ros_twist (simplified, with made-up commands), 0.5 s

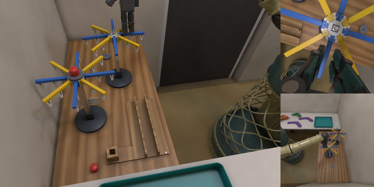R 816 -434 1037, 0 1 -100, -20 -98 -1, 21. Base. Camera 1056 314 1497, -24 -60 -76, -93 37 0

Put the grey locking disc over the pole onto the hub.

twist: {linear: {x: 0.076, y: -0.197, z: 0.083}, angular: {x: -0.05, y: -0.26, z: 0.04}}
gripper: {position: 0.036}
cmd_vel: {linear: {x: 0.000, y: 0.000}, angular: {z: 0.000}}
